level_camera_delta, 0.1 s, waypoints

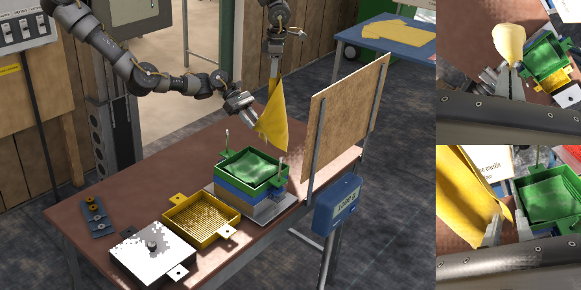R 138 844 1420, 58 51 -63, -74 0 -68, 25. L 196 655 1437, 0 100 0, -16 0 -99, 2. Base. Camera 1049, 0 55 83, 100 -1 0

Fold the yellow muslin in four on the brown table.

R500500500500500500478 L500499500500501500498 B500500500
